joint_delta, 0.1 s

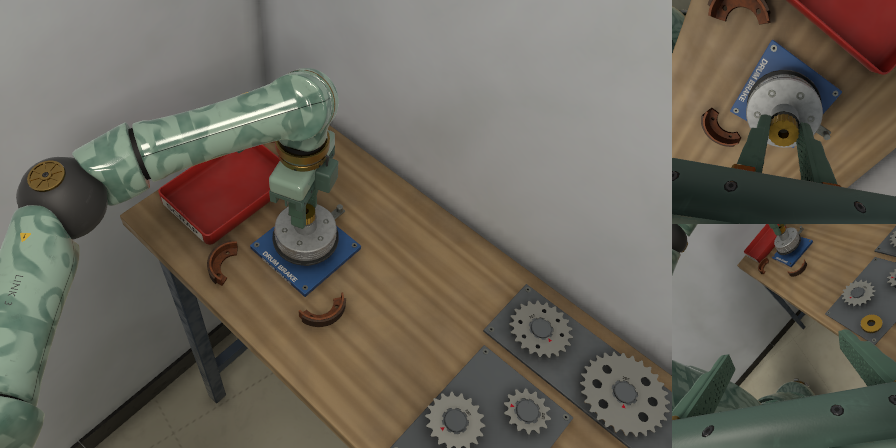R joints 83 38 -31 136 -113 100 5, 392 -57 1081, 16 77 -62, 87 -41 -29, 110. L joints 112 54 -91 71 133 -117 -3, 600 415 922, -1 -1 -100, 87 49 -1, 28. Torso joints 201. Camera 279 -40 1673, 37 44 -82, 79 -61 3

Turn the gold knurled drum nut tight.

R500501501500501500500500 L464500559505487473250472
